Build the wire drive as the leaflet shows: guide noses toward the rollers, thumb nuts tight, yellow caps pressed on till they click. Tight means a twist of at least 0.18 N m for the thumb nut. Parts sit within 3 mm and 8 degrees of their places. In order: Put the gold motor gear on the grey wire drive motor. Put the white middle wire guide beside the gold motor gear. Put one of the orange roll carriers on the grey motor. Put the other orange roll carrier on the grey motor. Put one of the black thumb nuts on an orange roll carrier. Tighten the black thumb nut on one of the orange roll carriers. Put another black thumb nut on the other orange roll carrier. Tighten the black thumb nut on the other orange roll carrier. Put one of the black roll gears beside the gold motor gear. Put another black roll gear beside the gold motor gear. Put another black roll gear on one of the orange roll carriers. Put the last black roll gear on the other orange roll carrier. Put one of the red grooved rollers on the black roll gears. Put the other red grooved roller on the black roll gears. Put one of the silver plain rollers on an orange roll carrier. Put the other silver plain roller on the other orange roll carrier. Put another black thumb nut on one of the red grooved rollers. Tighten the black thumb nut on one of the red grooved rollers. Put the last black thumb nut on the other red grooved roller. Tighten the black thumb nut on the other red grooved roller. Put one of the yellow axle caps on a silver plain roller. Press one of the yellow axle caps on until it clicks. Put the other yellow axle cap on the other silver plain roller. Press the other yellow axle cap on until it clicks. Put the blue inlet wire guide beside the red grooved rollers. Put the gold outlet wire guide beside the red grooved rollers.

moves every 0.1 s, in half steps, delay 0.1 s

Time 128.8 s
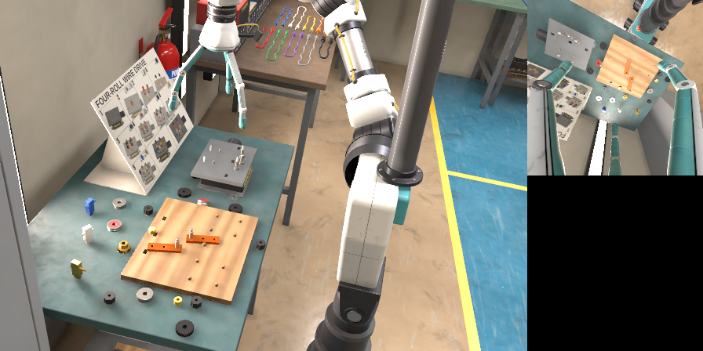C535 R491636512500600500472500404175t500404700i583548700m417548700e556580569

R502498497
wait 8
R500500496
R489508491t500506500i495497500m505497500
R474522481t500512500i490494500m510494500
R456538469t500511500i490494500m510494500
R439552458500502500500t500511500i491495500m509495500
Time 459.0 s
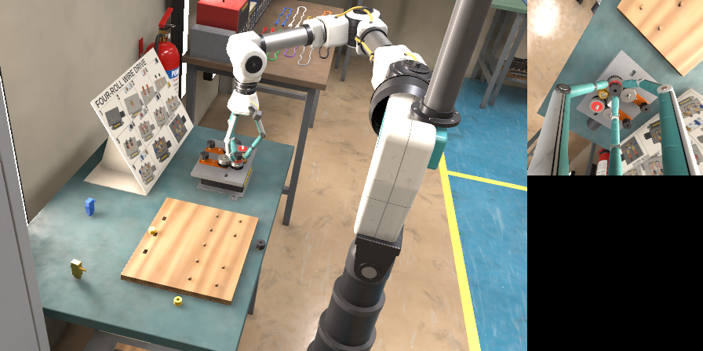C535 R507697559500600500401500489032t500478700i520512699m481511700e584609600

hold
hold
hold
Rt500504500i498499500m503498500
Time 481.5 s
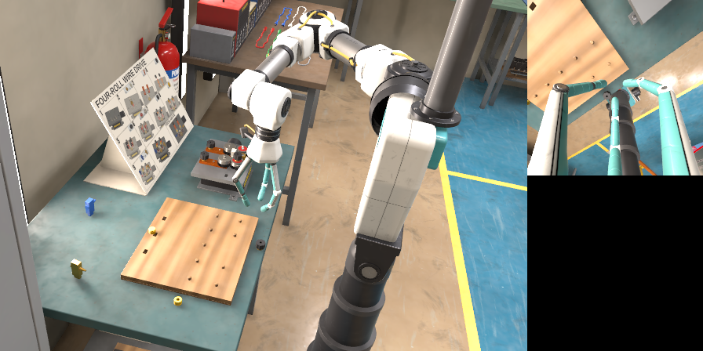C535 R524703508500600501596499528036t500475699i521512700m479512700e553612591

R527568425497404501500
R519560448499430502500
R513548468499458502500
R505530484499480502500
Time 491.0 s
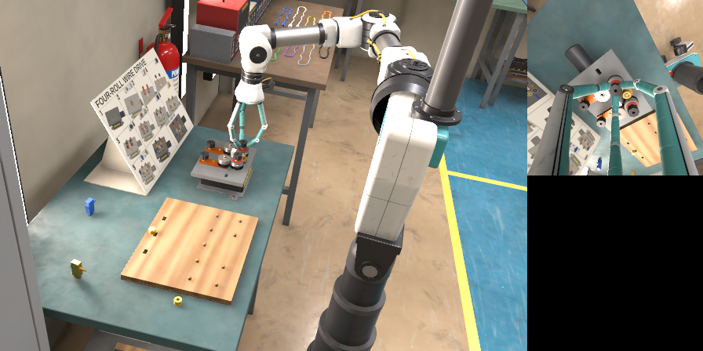C535 R510697576498600500513500401019t500485699i514508699m487508699e596610600

R503502495498646499500
R503502495498646499500
R502502494498640499500
R502502494498602499500
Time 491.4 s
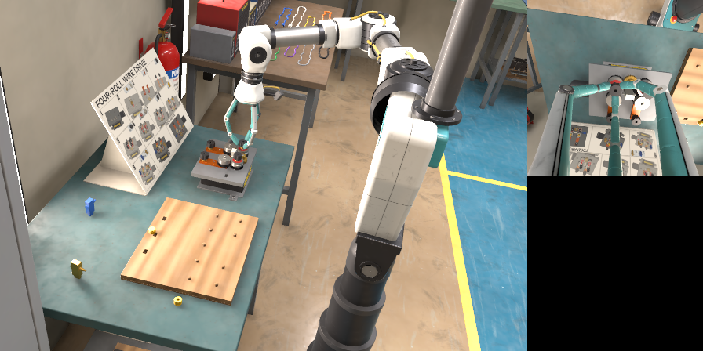C535 R511697576499600500436500423019t500485699i514508699m487508699e596611600

hold
R500500496500522500500
hold
hold
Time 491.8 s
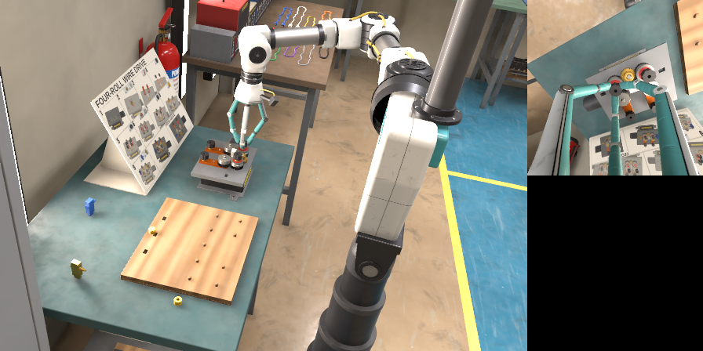C535 R511697576499600500409499458019t500485699i514508699m487508699e595612600

hold
Rt500507498i488495496m511495497
R502498494500492500500t500501500i500500501m500500501
R502498494500456500500t500499500i501500500m499500500
R500498496501414498500t500499500i501501500m499501500
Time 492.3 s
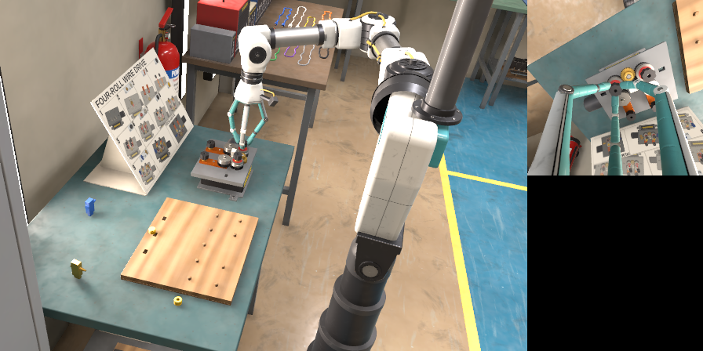C535 R511697576499600500409499459020t500484699i515508700m486508700e595612600

R500500496501382498500t500498499i502501499m499501499
R502498497501368498500t500498500i502501500m499502500
R502498497500364500500t500497500i503501500m498502500
R502496497502362501500t500497500i502501500
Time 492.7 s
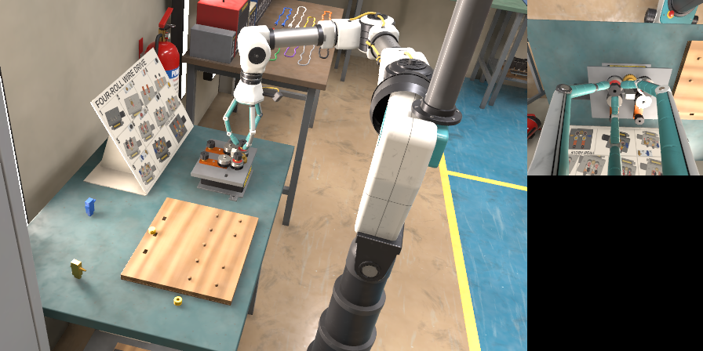C535 R511697575500600500444500417026t500481699i517510699m484509699e595612600

R502496497502362501500t500499500m498501500
R501498498502362501500t500499500e504494500
R501498498503362499500
R501498498503362499500
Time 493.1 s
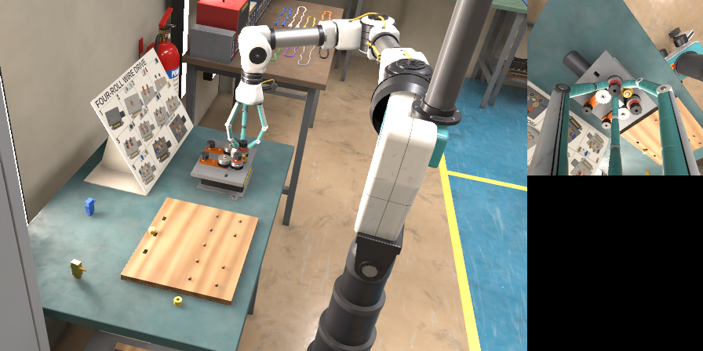C535 R511697575499600500519501402030t500479699i519511699m481511700e595612600

R502498497503362499500
R502498497500362500500
R502496497500362500500
R501496498500362500500
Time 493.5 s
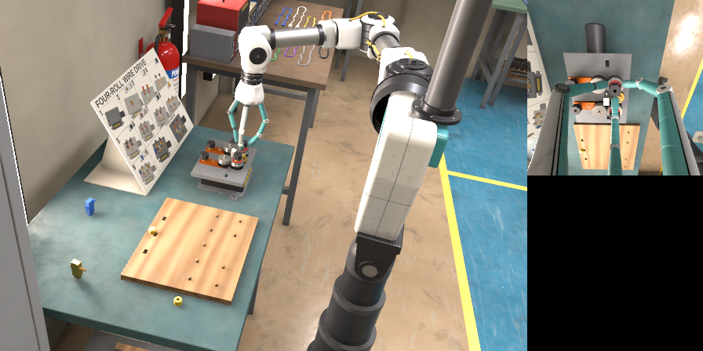C535 R511697575499600501588501452031t500478699i519511699m481511700e596612600

R501496498502362501500
R501498498503362499500e502494501
R502498497503362499500
R500498496501362498500
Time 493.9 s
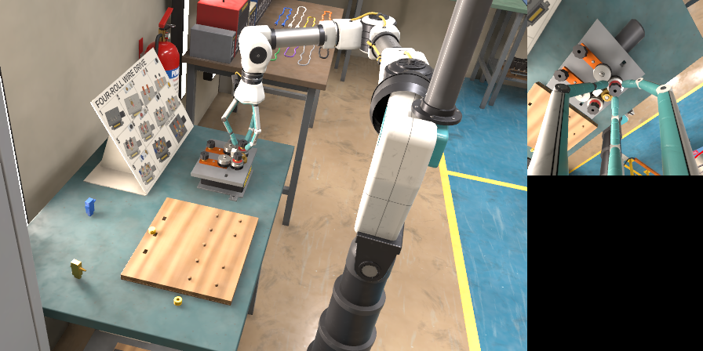C535 R511697575499600500596501527031t500478699i519511699m481511700e596611600

R500498496500362500500
R501498498500362500500
R501496498500362500500
R501496498500362500500
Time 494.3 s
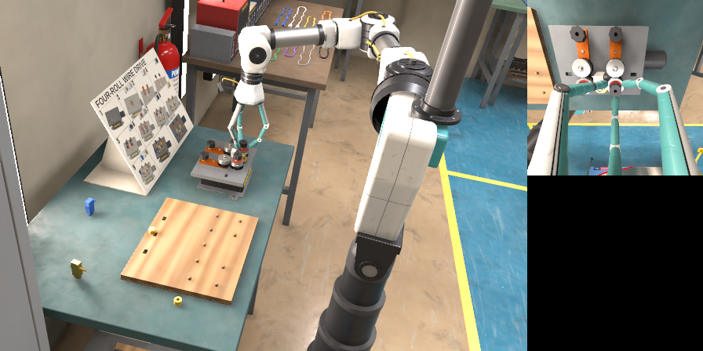C535 R511697575499600500557500582031t500478699i519511699m481511700e596611600

R500496496502362501500
R502498497502362501500
R502498497502362501500e502492501
R502498497501362498500
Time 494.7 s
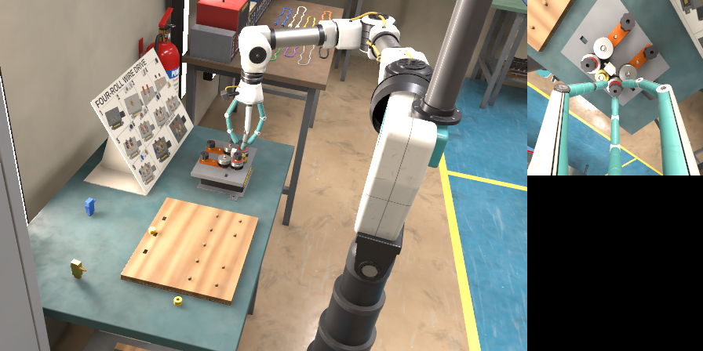C535 R511697575499600500483500599031t500478699i519511699m481511700e596612600

R499496497501362498500
R499498497501360498500
R501498498500360500500
R502498497502368501500
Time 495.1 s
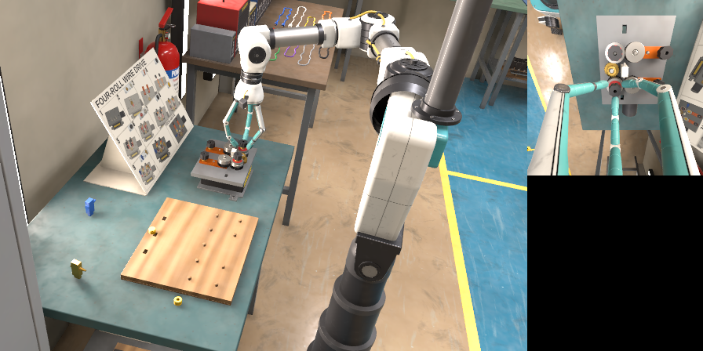C535 R511697575500600500418500558031t500478699i519511699m481511700e595611600

R502496497502406501500
R502496497502448501500
hold
hold
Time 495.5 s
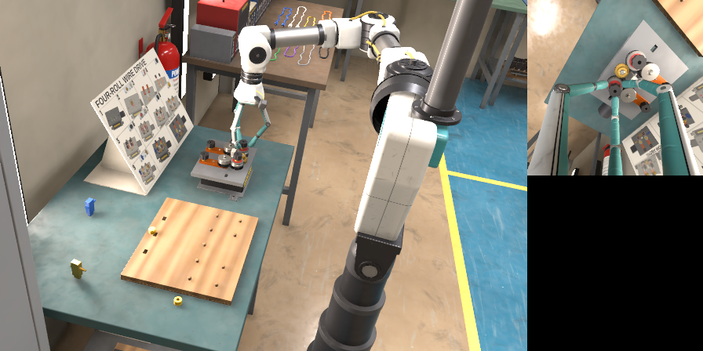C535 R511697575499600500400499501031t500478699i519511699m481511700e595611600

hold
hold
R499496497t500504500i496498500m504497500
R499494497
Ri496498500m504498500
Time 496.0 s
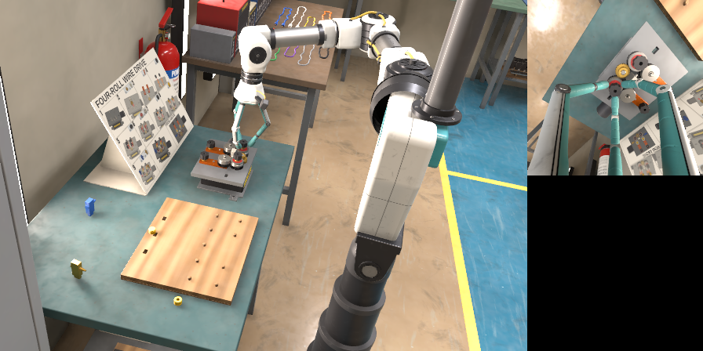C535 R511697575499600500400499500026t500480699i517509699m483509700e595611600

R499496497500506500500t500504501i496498500m505498500
R501496498500544500500i500501500m505498500
R501496498498586499500t500502499i496498498m504498498
R502498497498618499500t500508496i488493495m511493495
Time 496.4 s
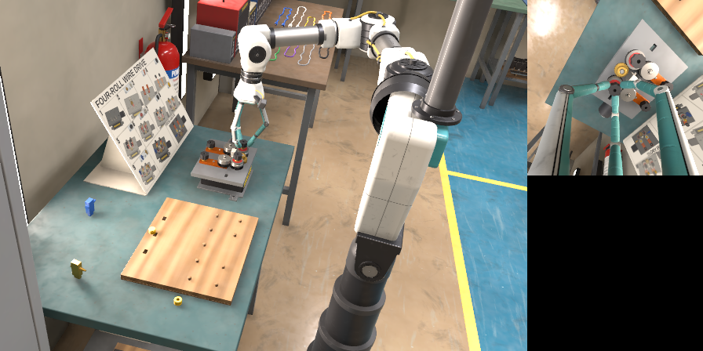C535 R510697576499600500401499512022t500482700i516509700m486509700e595611600

R500498496498632499500t500511495i484491494m513490494
R502496494500636500500i486492495m512490495e506496502
R503496495500638500500
R500496496500638500500m512489495
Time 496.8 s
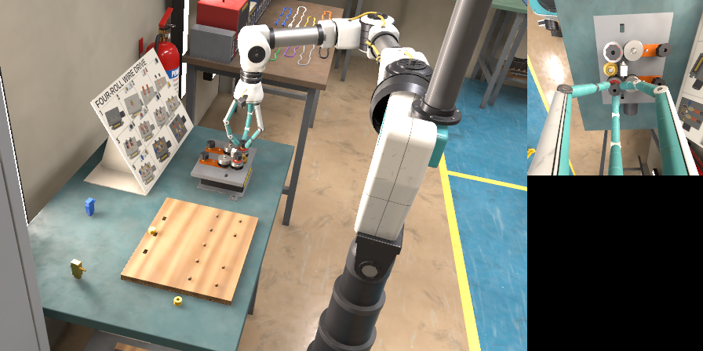C535 R511697576500600500434500575019t500483698i513508699m487509699e595612600

R500496496499638502500t500512497i486490495m514488494
R500496496499638502500t500513496i484489494m516487493
R500496496499638502500t500515495i482488493m518485492
R500496496499638502500
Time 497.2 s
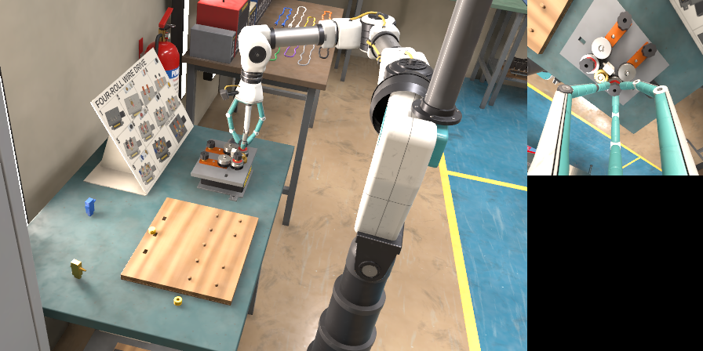C535 R511697576499600500515500599019t500483699i513508699m487508699e596612600

R500496496498638499500e506496502
R499496494498638499500
R499496494500638500500
R499496494499638502500
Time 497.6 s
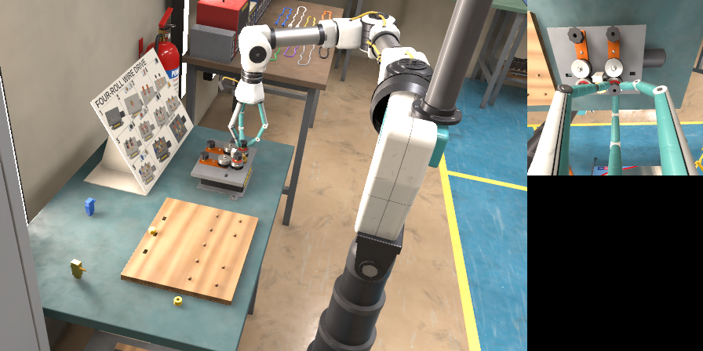C535 R511697576500600500581501559018t500483699i513508699m487508699e595611600

R498496496499638502500
R498496496499638502500
R498496496500638500500
R498496496500638500500i483487492m517484491
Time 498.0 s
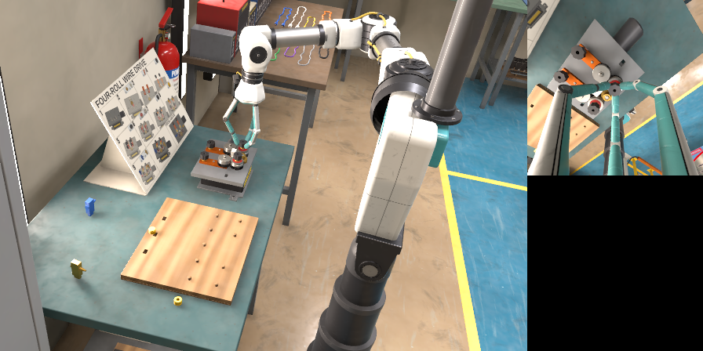C535 R511697575499600500600501495018t500483699i513508699m488508699e596612600

R498496499500638500500e502496501
R498496499499640502500
R498496499499640502500
R498496499500640500500
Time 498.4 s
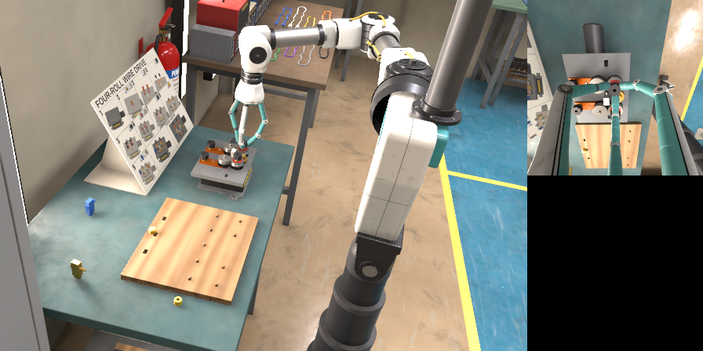C535 R511697575499600500567501426018t500483699i513508699m488508699e595612600

R498496499500638500500
R498496499500638500500
R500496500500638500500m516483492
R500496500500638500500e506496502
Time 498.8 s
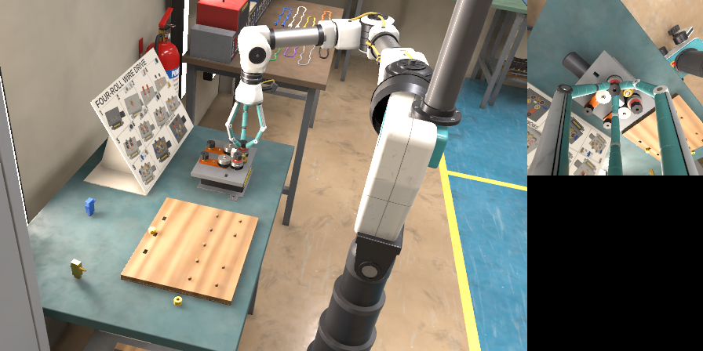C535 R511697575499600500496500400018t500483699i513507699m488508699e595612600

R500496500500638500500
R502496501500638500500
R503498499500632500500
R503498499500596500500
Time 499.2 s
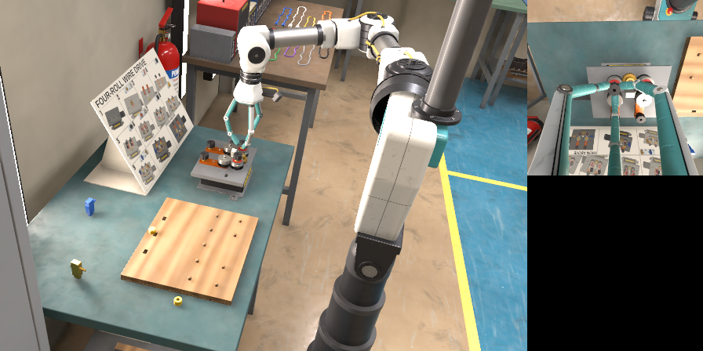C535 R510697575500600500427500432018t500483699i513507699m488507699e595612600

hold
R504496498500520500500
hold
hold
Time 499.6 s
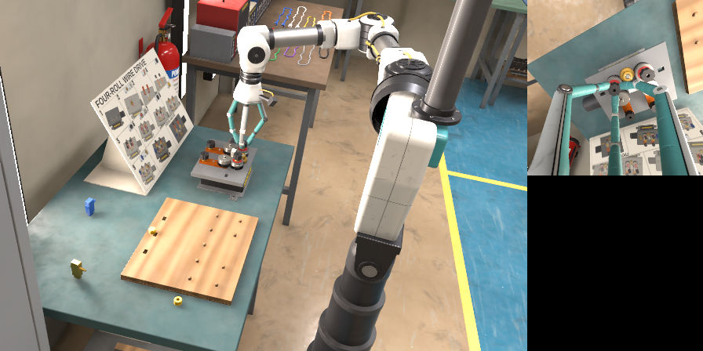C535 R510697575500600500409500459018t500483699i513507699m487507699e595612600

Ri484487493m516483492
Rt500508498i492494497m508491497
Rt500501500i499500500m501500500
Rt500499500i501500500m499500500
Rt500498500i501500500m499500500
Rt500498499i502500499m498500499
Rt500497500i502500500
Rt500499500m498500499
